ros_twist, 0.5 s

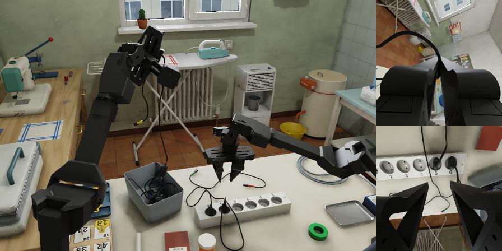R 403 -21 166, 7 7 -100, 7 99 7, 35. L 529 143 549, 76 -63 -16, -15 -41 90, 0. Camera -299 346 789, 83 -28 -48, -32 -95 1

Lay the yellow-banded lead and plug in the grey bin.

right_twist: {linear: {x: -0.017, y: -0.006, z: -0.103}, angular: {x: -0.16, y: 0.15, z: -0.05}}
right_gripper: {position: 0.035}
left_twist: {linear: {x: 0.025, y: 0.069, z: 0.004}, angular: {x: 1.17, y: -0.86, z: 0.04}}
left_gripper: {position: 0.000}
